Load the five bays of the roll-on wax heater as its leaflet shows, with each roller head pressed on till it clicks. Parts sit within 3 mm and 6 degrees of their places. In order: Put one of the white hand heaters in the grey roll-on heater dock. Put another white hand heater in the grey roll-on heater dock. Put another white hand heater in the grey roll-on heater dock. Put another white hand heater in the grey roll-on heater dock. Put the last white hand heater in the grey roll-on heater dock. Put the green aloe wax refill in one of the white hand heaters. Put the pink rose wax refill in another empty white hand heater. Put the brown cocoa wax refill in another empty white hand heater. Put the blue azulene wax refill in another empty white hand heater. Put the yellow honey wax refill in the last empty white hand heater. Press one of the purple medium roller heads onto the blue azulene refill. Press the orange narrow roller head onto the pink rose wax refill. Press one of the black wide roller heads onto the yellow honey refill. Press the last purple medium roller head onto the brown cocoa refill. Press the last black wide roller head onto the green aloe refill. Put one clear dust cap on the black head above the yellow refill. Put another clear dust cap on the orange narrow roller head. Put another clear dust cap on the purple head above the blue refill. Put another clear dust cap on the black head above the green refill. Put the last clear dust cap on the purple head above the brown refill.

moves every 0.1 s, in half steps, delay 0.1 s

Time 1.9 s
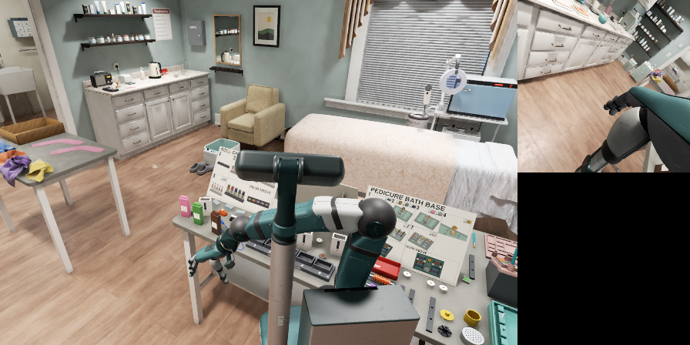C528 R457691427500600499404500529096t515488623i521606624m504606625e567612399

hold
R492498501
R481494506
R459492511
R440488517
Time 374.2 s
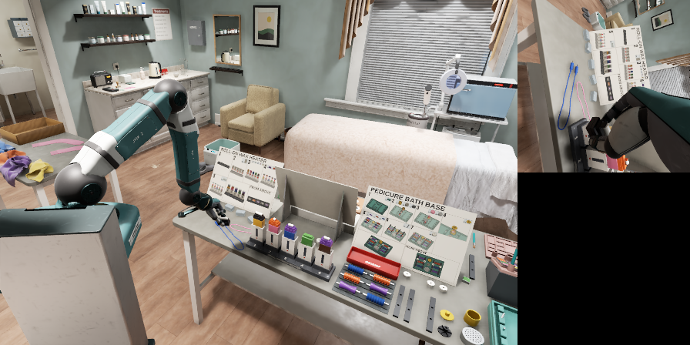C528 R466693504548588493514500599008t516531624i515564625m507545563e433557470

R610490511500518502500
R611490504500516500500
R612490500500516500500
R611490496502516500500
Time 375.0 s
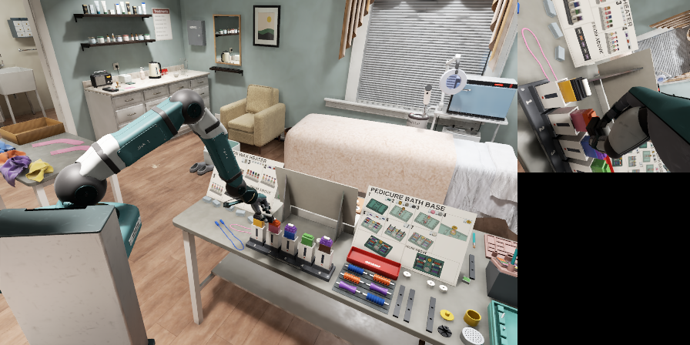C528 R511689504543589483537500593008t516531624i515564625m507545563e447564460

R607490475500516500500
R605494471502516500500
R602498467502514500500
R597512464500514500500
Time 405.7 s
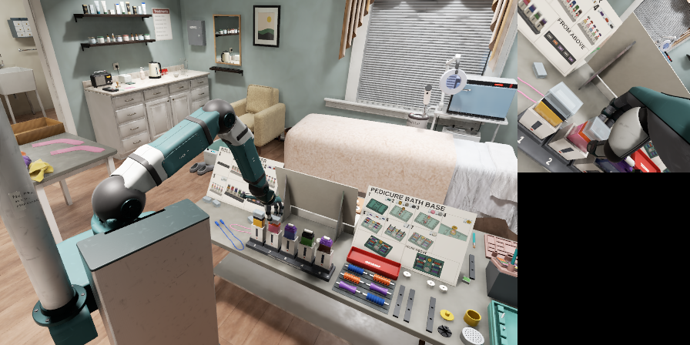C528 R513697514509599494554500584036t515521624i521572625m503573625e467568457

Rm501500500
hold
hold
R498484500
R498464502t500496500i500504500m500505500
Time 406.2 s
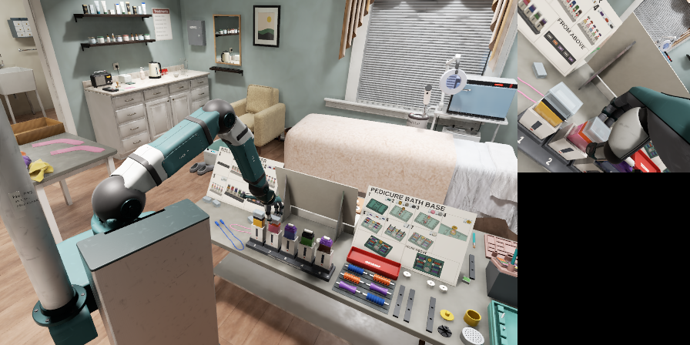C528 R513696514509599494554500584038t515520624i521573625m504573625e467567457

R495436507503508506500
R492420512508514509500
R492430512508514509500m500501500
R494452509505510507500
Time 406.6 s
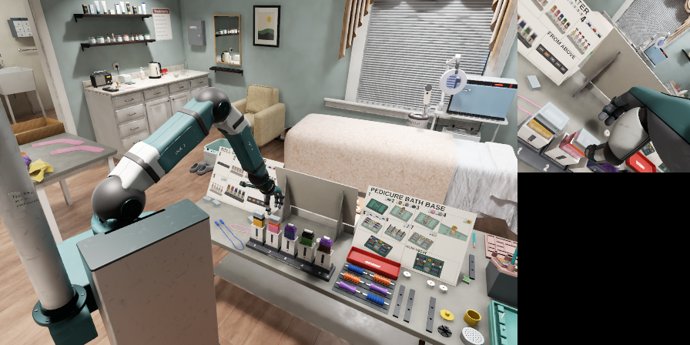C528 R512682516504600498560499580046t515516624i521577625m504578625e463557454

R497476507
hold
hold
hold
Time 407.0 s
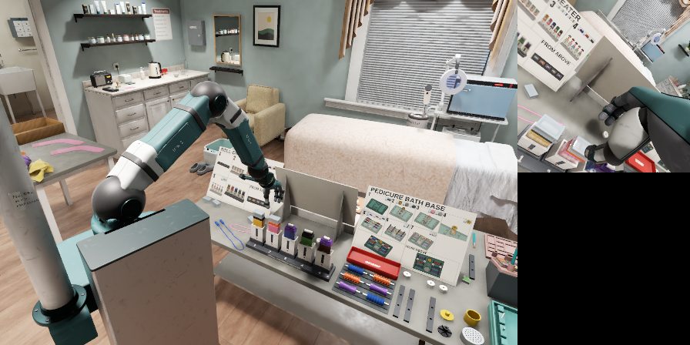C528 R511679517502600498562500579046t515516624i521577625m504578625e462555453

hold
B504500500
B512500500
B522500500
R496500503 B531500499
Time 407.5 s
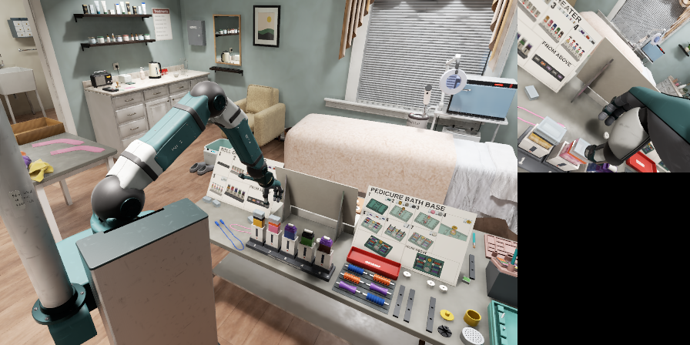C528 R509679520502600499562500578046t515516624i521577625m504578625e459555456

B539500499
B546500499
B553500499
B560500499
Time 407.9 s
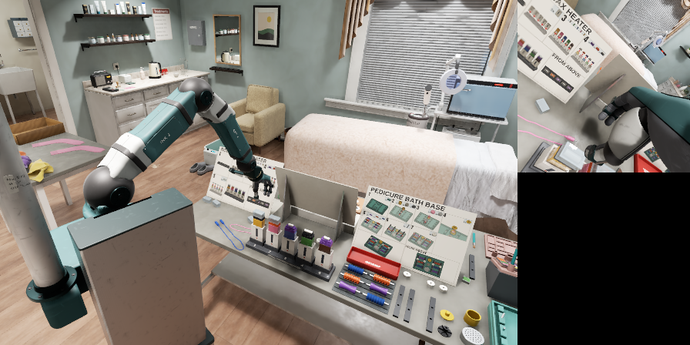C528 R497679533502600499562500578046t515516624i521577625m504578625e447555470

B565500499
B569500499
B571500499
B573500499
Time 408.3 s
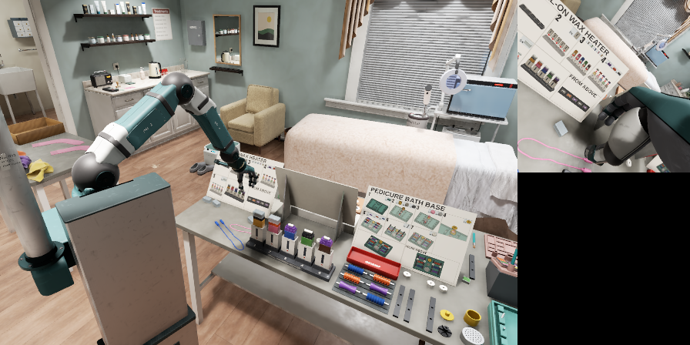C528 R478679554502600498562500578046t515516624i521577625m504578625e428555491

B574500499
B573500499
B571500499
B567500499
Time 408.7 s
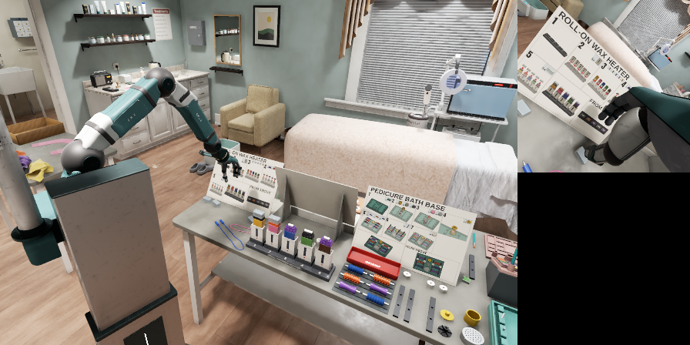C528 R458679577502600498563500578046t515516624i521577625m504578625e408555513

B563500499
B559500499
B552500499
B545500499
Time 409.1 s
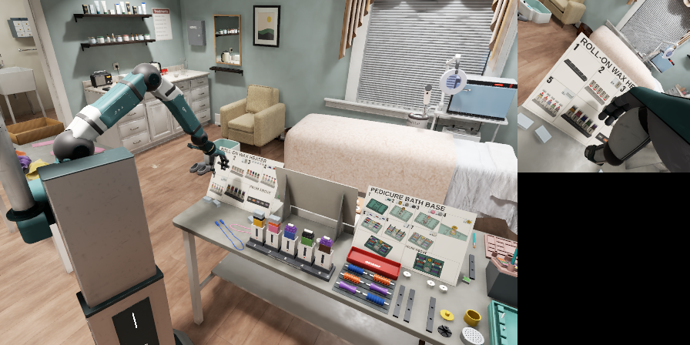C528 R442679595502600498563500578046t515516624i521577625m504578625e392555532

B537500499
B529500499
B520500500
B511500500
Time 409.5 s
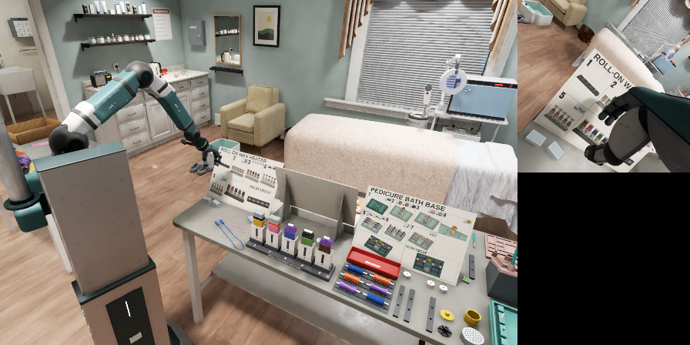C528 R434679605502600498563500578046t515516624i521577625m504578625e384555541

hold
hold
hold
hold
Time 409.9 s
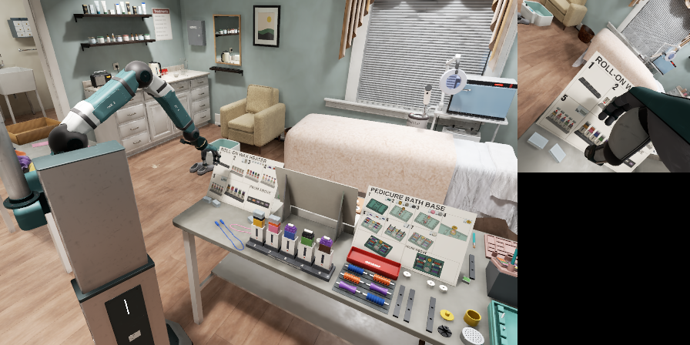C528 R434679605502600498563500578046t515516624i521577625m504578625e383555542

hold
hold
hold
R498514502
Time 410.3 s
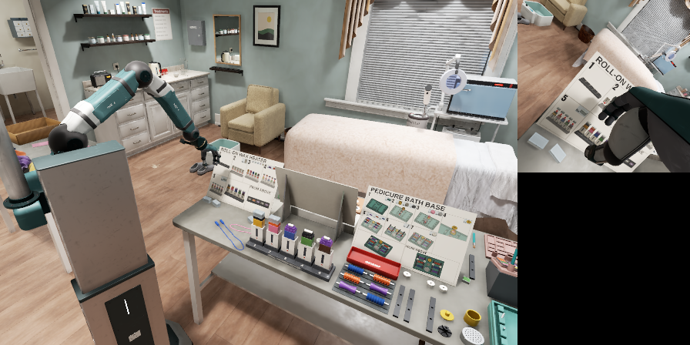C528 R434679605502600498563500578046t515516624i521577625m504578625e383555542

R495534505
R490564510500498500500
R486588513500496500500
R484602515
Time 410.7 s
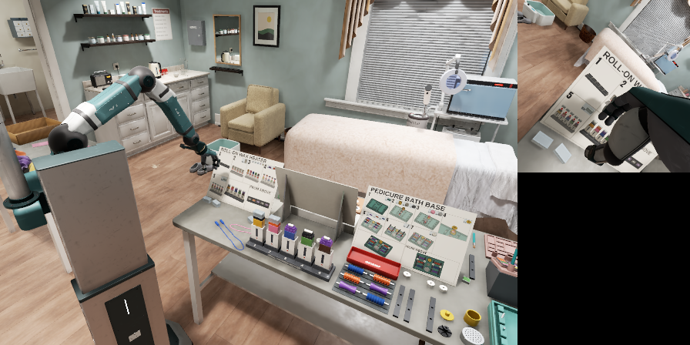C528 R432691607502600498562500579046t515516624i521577625m504578625e385564546

R484606515500496500500
R484606515
R484606515502496500500
R482604515
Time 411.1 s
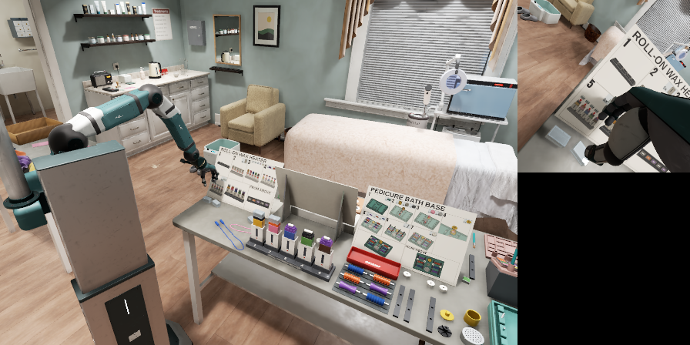C528 R429713610501600498560501580046t515516624i521577625m504578625e388583552

R484598515502496500500
R488576510
R491550506
R494522503
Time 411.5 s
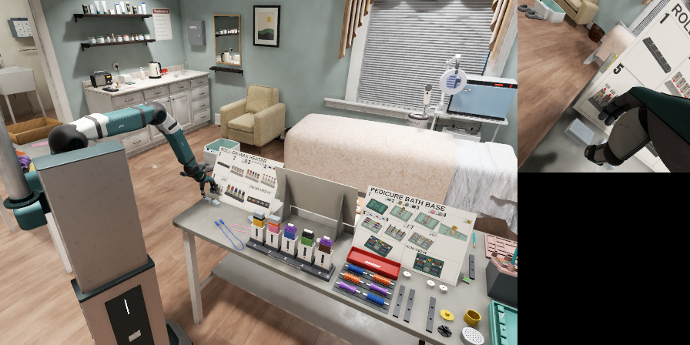C528 R426729612501600499558500581046t515516624i521577625m504578625e387598555

hold
hold
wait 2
R498506502t501504500i500496500m500496500
R495516505500498500500t501505500i500497500m500499500
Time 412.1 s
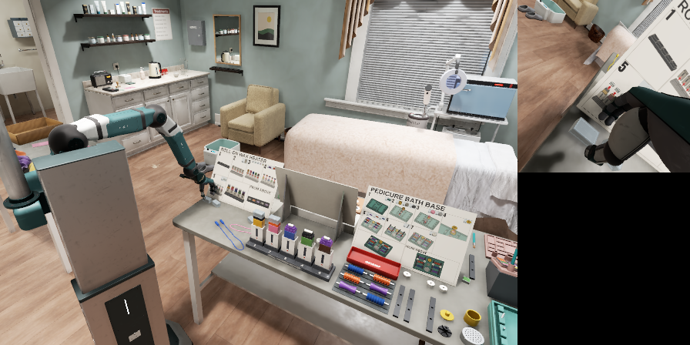C528 R426730612502600499558500581046t515516624i521577625m504578625e387599555

R491526508498496500500t500503500i500497500m500497500
R489530508t500504500i500497500
R489526508500496500500i500496500m500496500
R491520506t500511500i500489500m500488500
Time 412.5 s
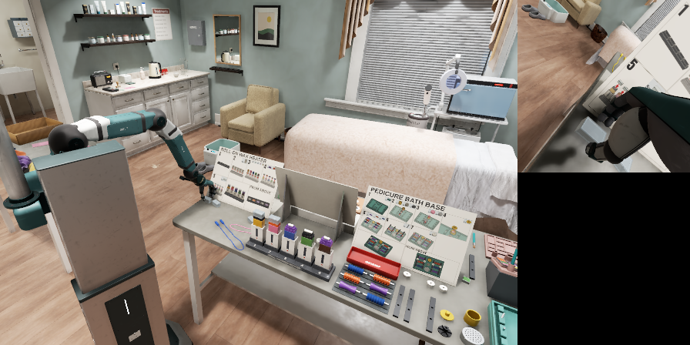C528 R424735614501600498557501582038t515521624i521573625m504574625e386605556

R496510503t500511500i500489500m500488500
R498504500t500502500i500499500m500498500
Rt501507498i499496498m500499499
Rt501514495i499491497m500497498
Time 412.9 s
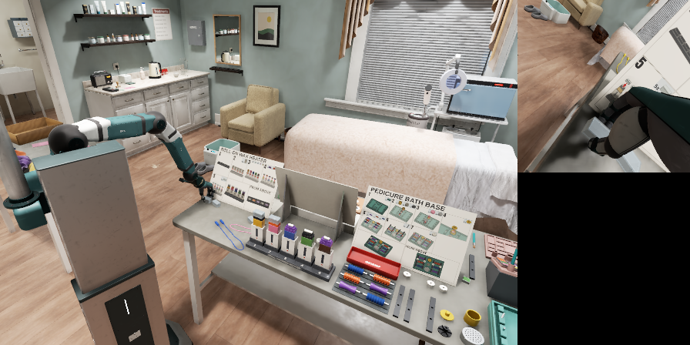C528 R423737614502600498556500583024t515527625i521566625m504566625e386606556

Rt502517495i499488497m500495498
Rm500495498
R500496500i500488496m500494498
R500484502
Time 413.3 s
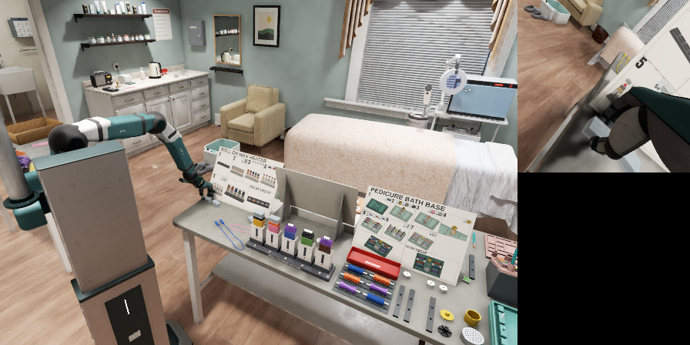C528 R423737614502600498556500583020t515530624i521565625m504566625e386606556

R501464506
R500436512
R499410518500498500500
R500394522
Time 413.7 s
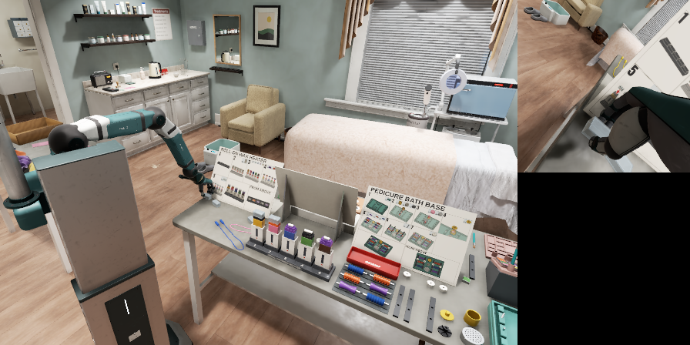C528 R423728616502600499556500583020t515530624i521564625m504565625e385595557

R500390522500498500500
R500390522500498500500
R498392523498498500500
R498394523498498500500
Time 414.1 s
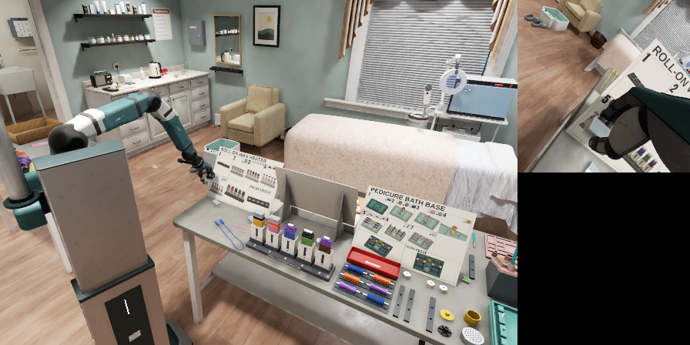C528 R424705621502600499554499584020t515530624i521564625m504565625e382577555

R498400523498498500500
R499422516
R498448511
R499476506
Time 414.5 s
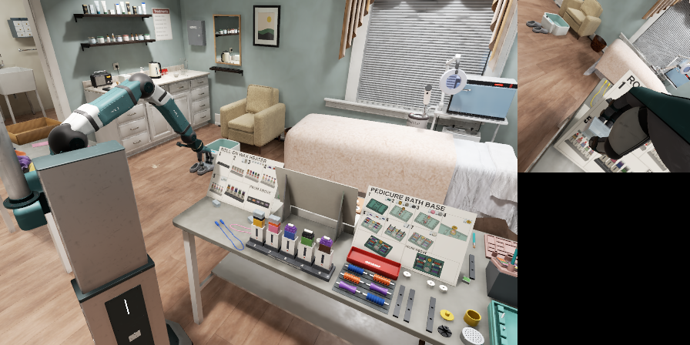C528 R423687624502600499553500585020t515530624i521564625m504565625e379565552

R500492502500500500500
hold
R500500500
hold
B497500500
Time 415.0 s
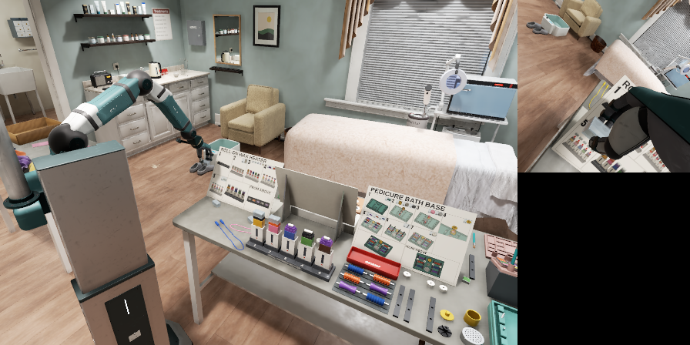C528 R423685625501600499553500585020t515530624i521564625m504565625e379565552

B490500500
B483500500
B476500500
B469500500
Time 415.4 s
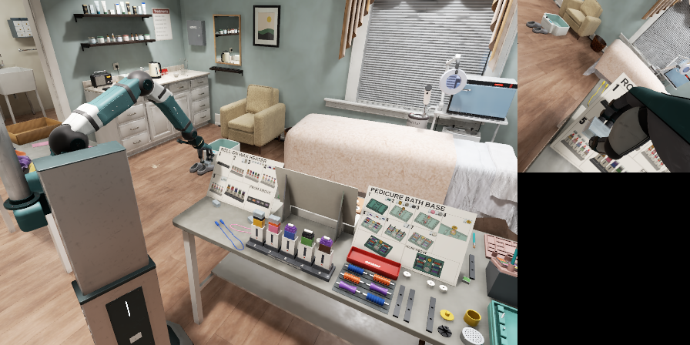C528 R426685621501600499553500585020t515530624i521564625m504565625e383565547

B462500501
B455500501
Rt501516495i499489497 B449500501
B444500500
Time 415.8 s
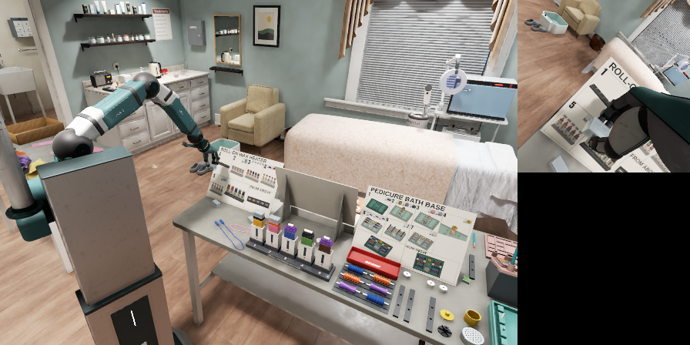C528 R437685609502600499553500585020t515530624i521564625m504565625e394565534

B440500500
B436500501
B432500501
B428500501
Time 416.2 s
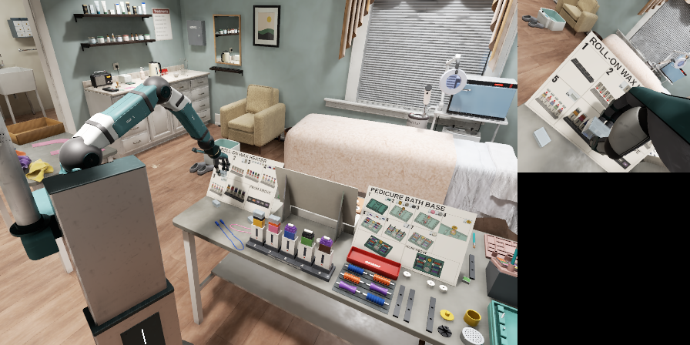C528 R453685590501600499553500585020t515530624i521564625m504565625e412565514

B427500501
B426500501
B424500501
B423500500
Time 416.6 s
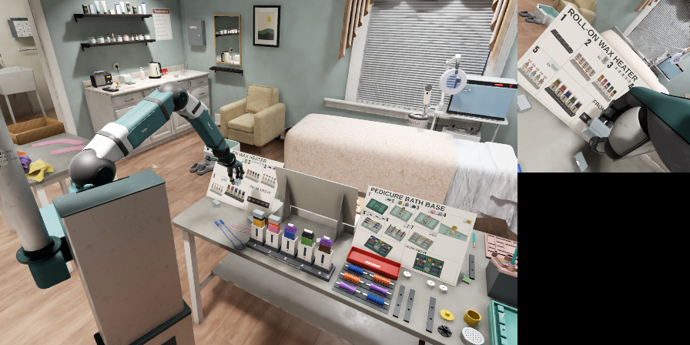C528 R473685567501600499553500585020t515530624i521564625m504565625e432565491

B425500500
B426500501
B428500501
B431500501
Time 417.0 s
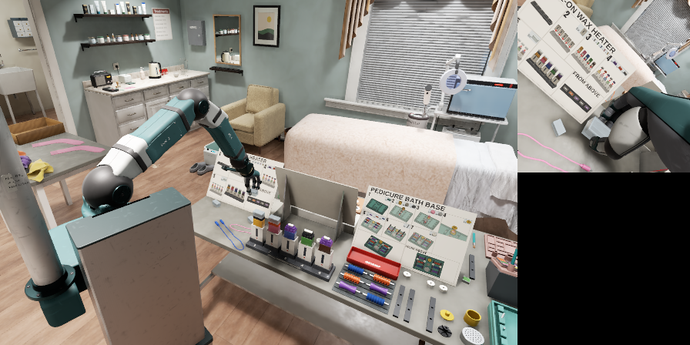C528 R494685544501600499553500585020t515530624i521564625m504565625e452565468

B434500500
B437500501
B442500501
B448500501
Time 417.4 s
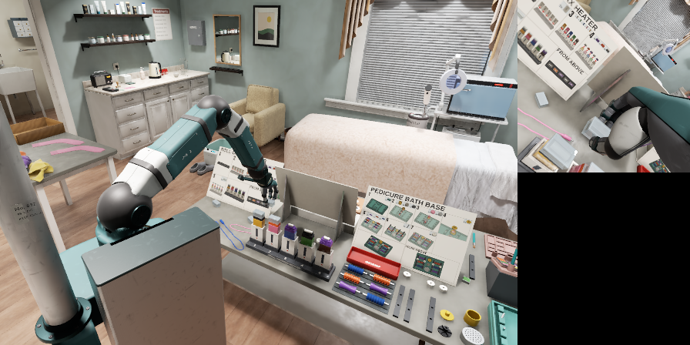C528 R512685524501600499552500585020t515530624i521564625m504565625e470565448

B454500500
B459500500
B466500500
B472500500
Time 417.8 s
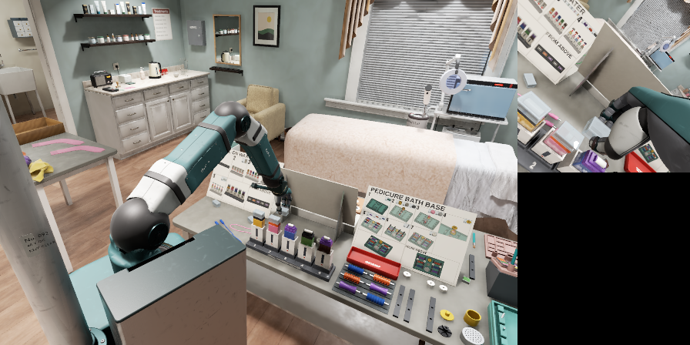C528 R524685510501600499552500585020t515530624i521564625m504565625e481565435

B480500500
B487500500
hold
hold
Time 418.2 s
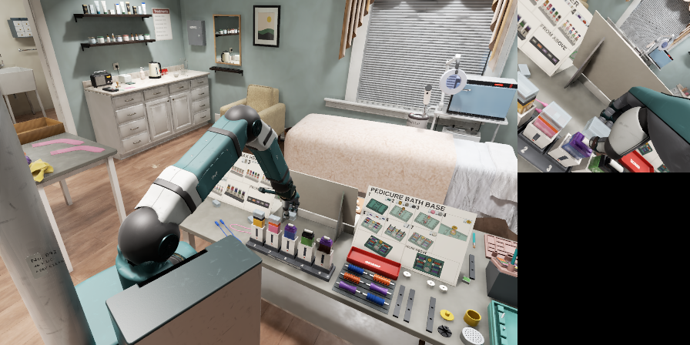C528 R529685504501600499552500585020t515530624i521564625m504565625e485565431

hold
R502510498
R505522495500502502500
R505532495
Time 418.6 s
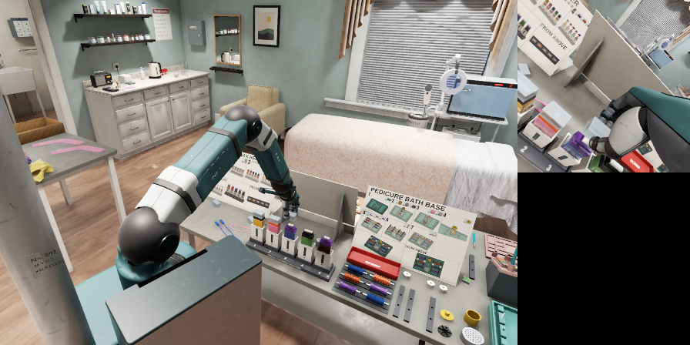C528 R529686504501600499552500585020t515530624i521564625m504565625e486566431

R504534499
R502534500500500500500
R500530498
R500526498
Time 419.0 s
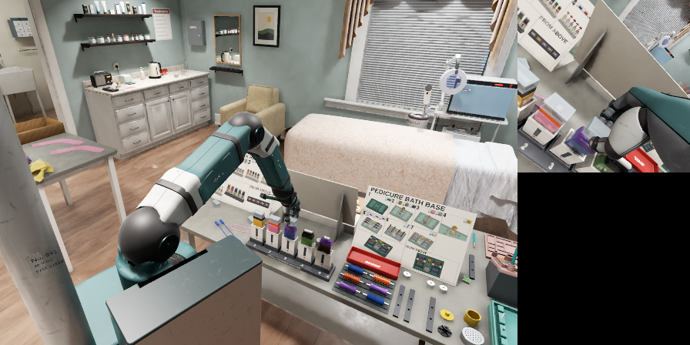C528 R530693504501600498553501585020t515530624i521564625m504565625e487572433

R500520500
R500512500
hold
hold
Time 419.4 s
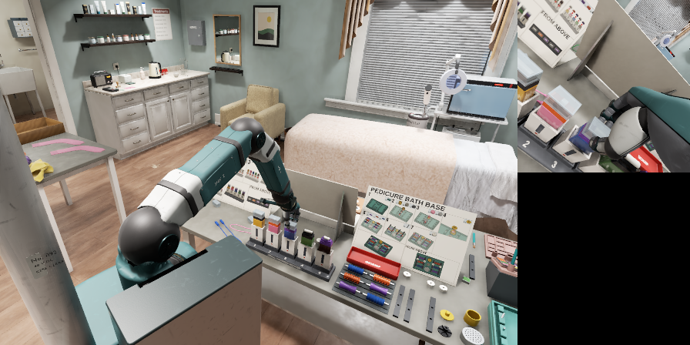C528 R530697504501600499553501585020t515530624i521564625m504565625e488574433

hold
Rt501508498i500494498m500498499
Rt501500500i500499500m500499500
Rt500498500i500502500m500502500
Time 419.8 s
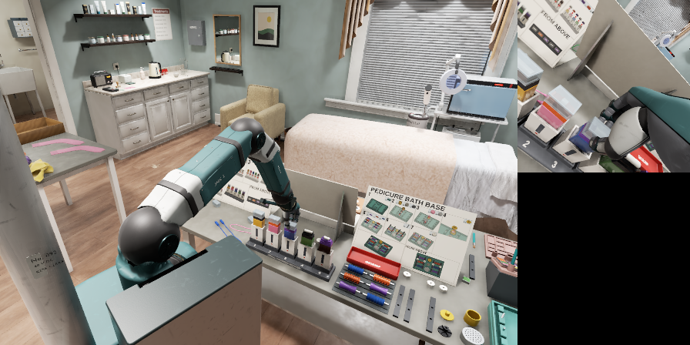C528 R530697504501600499553501585021t515529624i521565625m504566625e488574434

Rt500496500i500504500m500504500
Rt500493500i500508500m500508500
Rt500493500i500507500m500506500
hold
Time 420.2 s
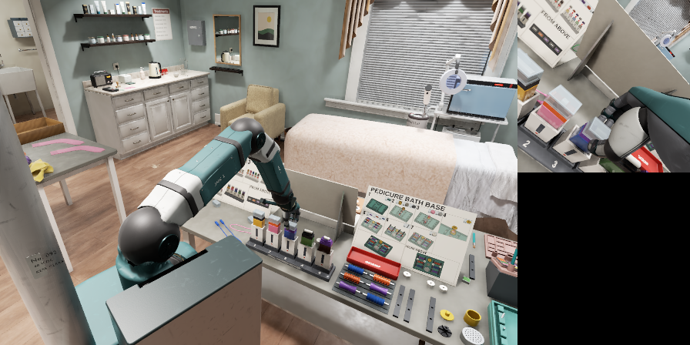C528 R530697504501600498553501585035t515522624i521572625m504573625e488574434

hold
R500494500
R500482500
R505464495502504502500t501495500i500504500m500505500
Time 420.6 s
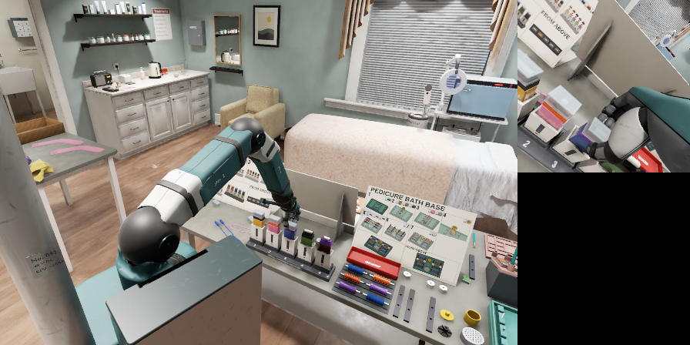C528 R530695504501600498553501585038t514520624i521573625m504573625e487573433

R514446487505514505500
R520438478508520509500
R524440473508524511500
R520450474508522509500
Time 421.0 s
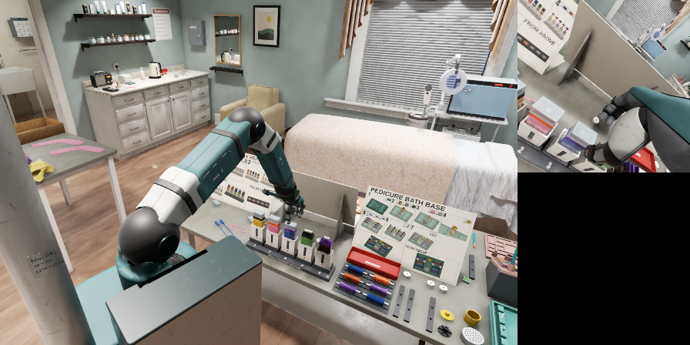C528 R533684500496600504564500577047t515516624i521577625m504578625e488563428

R515466481505516507500
R508482488503508504500
hold
hold
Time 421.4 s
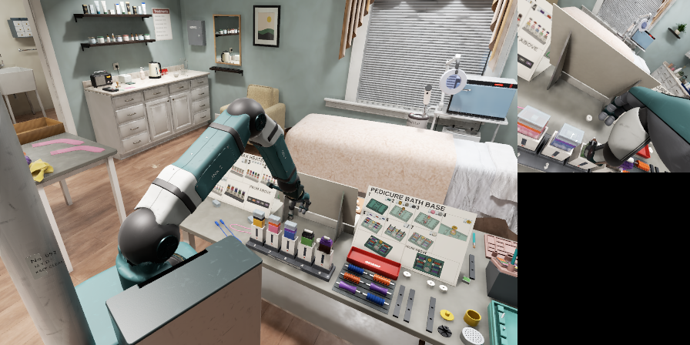C528 R535679498493600507569500572047t515516624i521577625m504578625e488559426

hold
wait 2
B503500500
B509500500
B517500500
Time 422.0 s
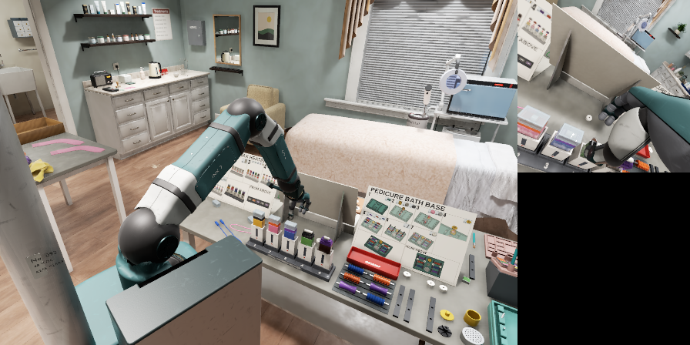C528 R535679498493600507569500572047t515516624i521577625m504578625e487559427

B525500501
R498500502 B532500501
B539500500
B545500500
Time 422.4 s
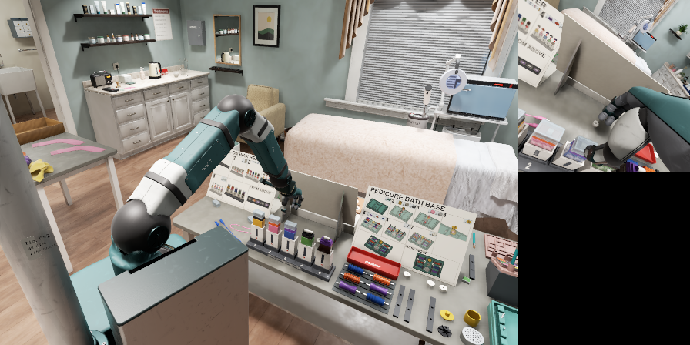C528 R526679508493600507569500572047t515516624i521577625m504578625e478559436

B551500500
B556500501
B561500501
B566500501
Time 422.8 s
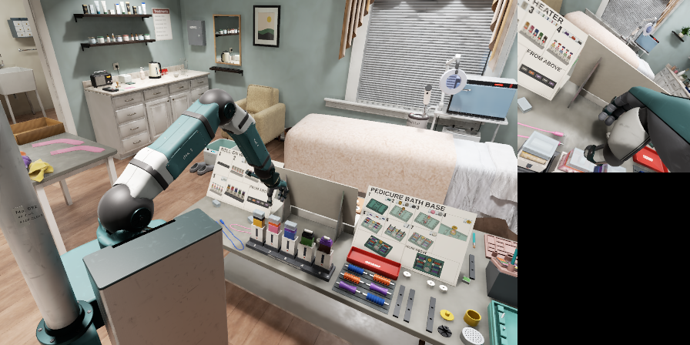C528 R510679525493600507569500572047t515516624i521577625m504578625e463559453

B569500500
B572500500
B574500501
B575500501
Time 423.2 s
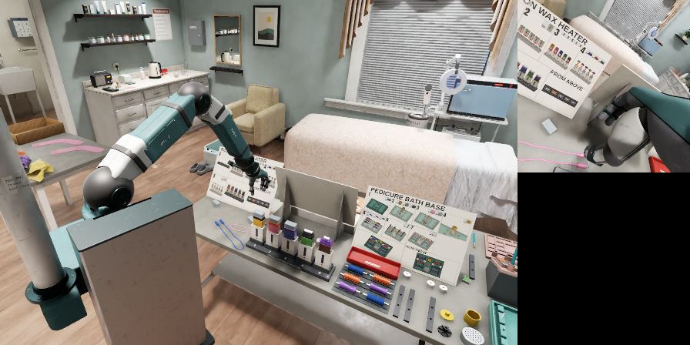C528 R490679547493600507569500572047t515516624i521577625m504578625e443559475

B576500501
B576500501
B575500501
B573500501
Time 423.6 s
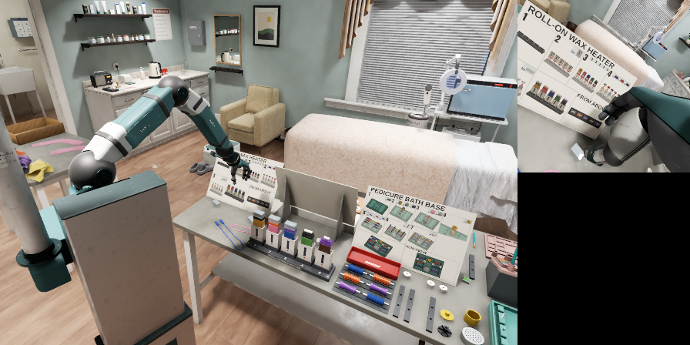C528 R469679571493600507569500573047t515516624i521577625m504578625e422559499

B570500500
B568500500
B564500500
B560500501
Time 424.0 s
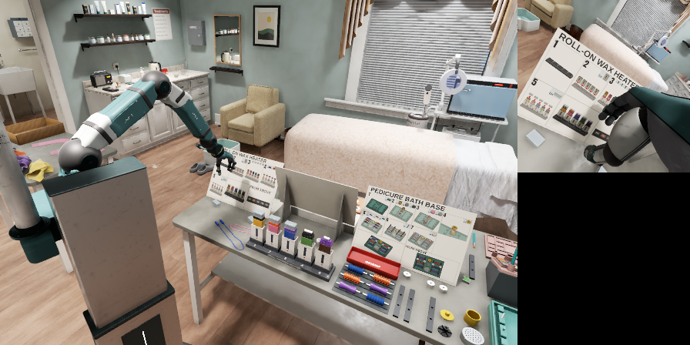C528 R450679592493600506569500573047t515516624i521577625m504578625e403559520

B554500501
B549500501
B543500500
B537500500
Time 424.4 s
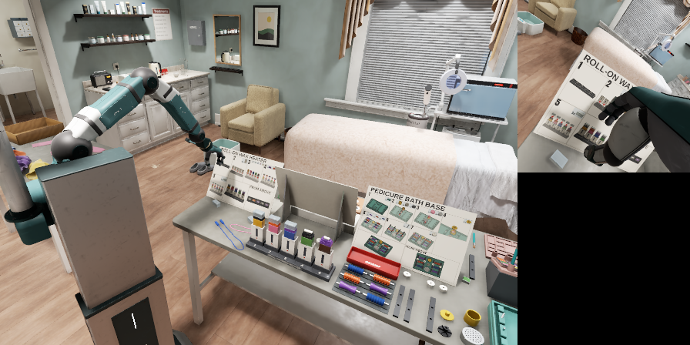C528 R435679608493600506569500573047t515516624i521577625m504578625e388559535

B530500500
B523500500
B516500500
B508500500
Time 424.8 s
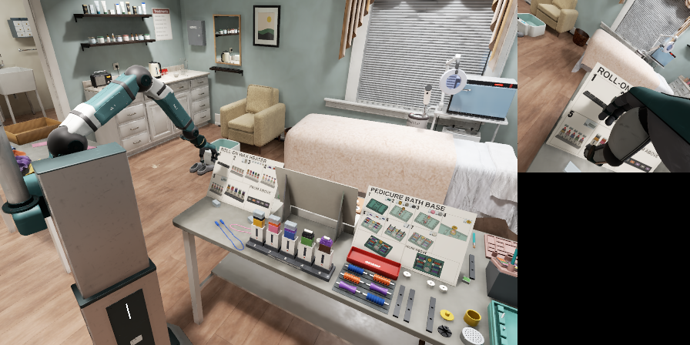C528 R428679615493600506569500573047t515516624i521577625m504578625e381559543

hold
hold
hold
hold
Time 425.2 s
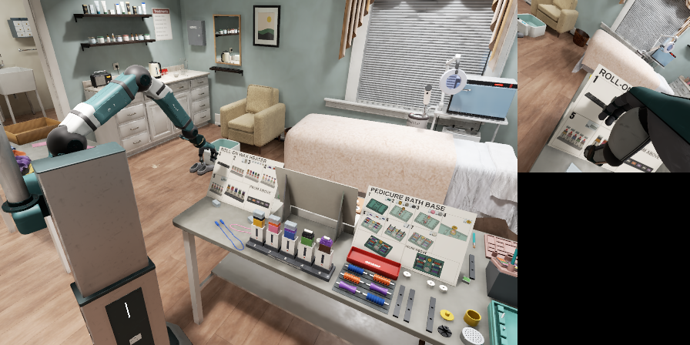C528 R428679616493600507569500573047t515516624i521577625m504578625e381559543

R500502500
R503516495500502500500
R508534490
R515562483500504500500
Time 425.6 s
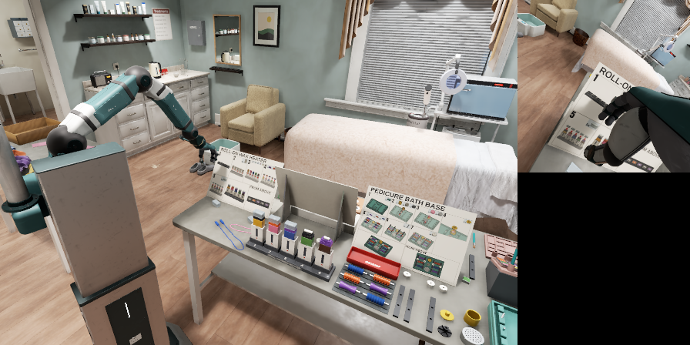C528 R429682615493600506569500572047t515516624i521577625m504578625e382561544

R522586478500506500500
R524602473500508500500
R525606471502508500500
R525606471502508500500
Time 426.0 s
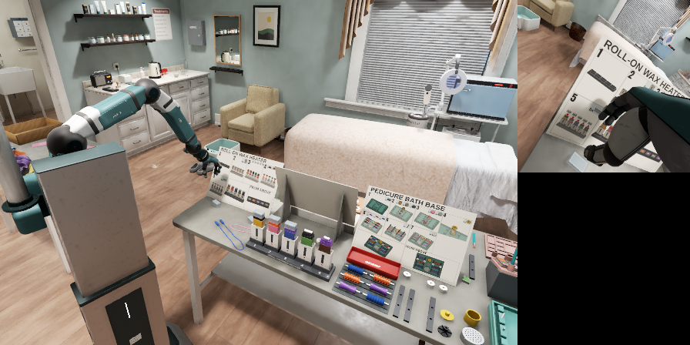C528 R434702610493600507573500569047t515516624i521577625m504578625e389576546

R523604469502508500500
R523602469502508500500
R523598471502508500500
R518576478
